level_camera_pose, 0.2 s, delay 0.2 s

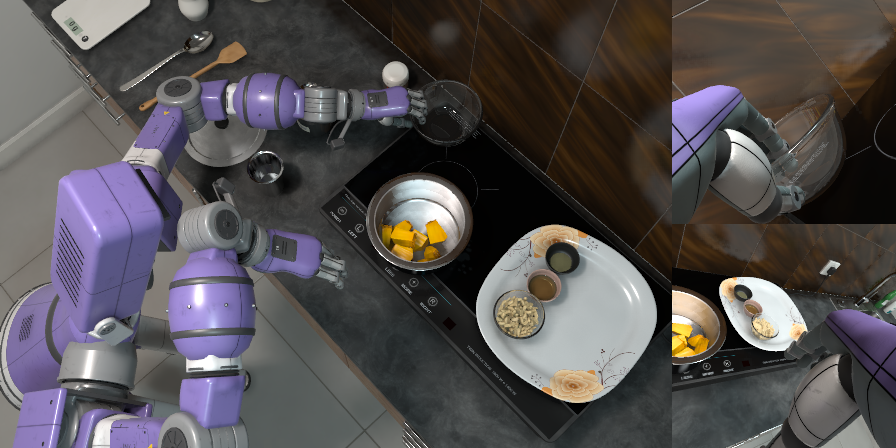R -142 1122 388, 0 100 0, 100 0 -6, 96, tips 15 -12 123, 21 106 124, 4 106 125, -13 107 122. L 58 1406 814, 54 84 12, -83 55 -7, 15, tips 16 -31 124, 21 -61 126, 6 -60 125, -12 -65 121. Camera 1534, -7 92 38, 100 8 0
R465780347500600500600500494096t500500500i500500500m500500500r500500500 L514851454554584512417555493015t500500500i500500500m500500500r500500500

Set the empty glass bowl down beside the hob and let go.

L513849453554584512417555493021t500502500i500496500m498495500r499499501
